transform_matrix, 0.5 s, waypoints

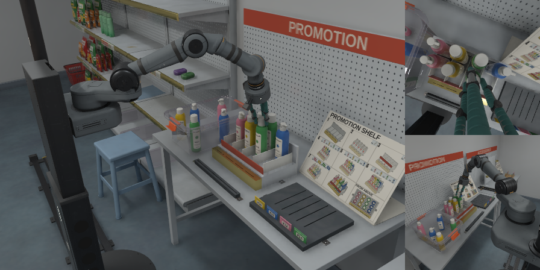R 705 -256 222, 32 21 -92, 87 -45 20, 37. Base. Camera -271 -1465 944, 44 78 -45, 86 -51 -5
matrix: 0.376 0.869 0.322 0.705 0.867 -0.452 0.209 -0.256 0.327 0.201 -0.923 0.222; gripper: 0.037
base: 0.000 0.000 0.000

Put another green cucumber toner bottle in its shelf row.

matrix: 0.376 0.869 0.320 0.705 0.867 -0.452 0.207 -0.256 0.325 0.200 -0.924 0.220; gripper: 0.052
base: 0.000 -0.001 0.000
